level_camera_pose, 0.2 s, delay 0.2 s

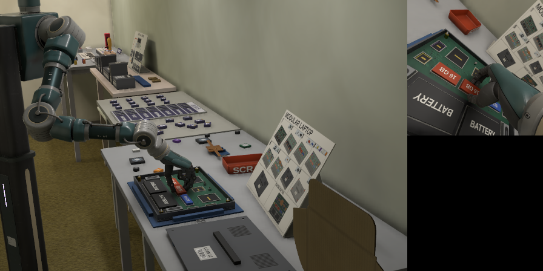R -106 670 1724, 0 100 0, 94 0 34, 25, tips 15 25 125, 23 66 125, 7 65 126, -10 42 57, -22 41 53. Base. Camera 704, -1 28 96, 100 4 0
R474668681500600500594500534025t500500500i500500500m500500500r500500500l500500500 B500500500

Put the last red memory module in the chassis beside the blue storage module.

R473669681500600500594500534030t500497500i500502500m500502500
